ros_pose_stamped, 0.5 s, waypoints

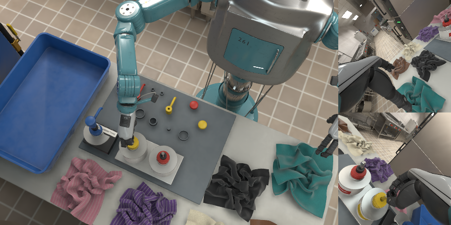R 616 -275 1117, 0 0 -100, 98 20 0, 19, tips 14 30 124, 24 63 125, 7 64 126. L 381 318 1243, 0 0 -100, -100 0 0, 96, tips 15 12 123, 21 -106 124, 4 -106 125. Base. Camera 868 -6 2198, -34 -16 -93, -43 90 0
right_pose: {position: {x: 0.6158, y: -0.2746, z: 1.1170}, orientation: {x: -0.632, y: -0.775, z: 0.002, w: 0.000}}
right_gripper: {position: 0.0190}
right_thumb: {thumb_x: 0.0143, thumb_y: 0.0298, thumb_z: 0.1242}
right_index: {index_x: 0.0240, index_y: 0.0632, index_z: 0.1250}
right_middle: {middle_x: 0.0065, middle_y: 0.0644, middle_z: 0.1256}
left_pose: {position: {x: 0.3807, y: 0.3178, z: 1.2431}, orientation: {x: 0.707, y: -0.707, z: 0.000, w: 0.000}}
left_gripper: {position: 0.0960}
left_thumb: {thumb_x: 0.0152, thumb_y: 0.0120, thumb_z: 0.1231}
left_index: {index_x: 0.0212, index_y: -0.1057, index_z: 0.1242}
left_middle: {middle_x: 0.0041, middle_y: -0.1062, middle_z: 0.1253}
base: {forward: 0.0000, left: 0.0000, turn_left: 0.000}

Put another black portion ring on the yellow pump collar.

right_pose: {position: {x: 0.6160, y: -0.2748, z: 1.0663}, orientation: {x: -0.632, y: -0.775, z: 0.001, w: 0.000}}
right_gripper: {position: 0.0037}
right_thumb: {thumb_x: 0.0150, thumb_y: 0.0362, thumb_z: 0.1229}
right_index: {index_x: 0.0235, index_y: 0.0614, index_z: 0.1250}
right_middle: {middle_x: 0.0064, middle_y: 0.0605, middle_z: 0.1243}
left_pose: {position: {x: 0.3807, y: 0.3179, z: 1.2434}, orientation: {x: 0.707, y: -0.707, z: 0.000, w: 0.000}}
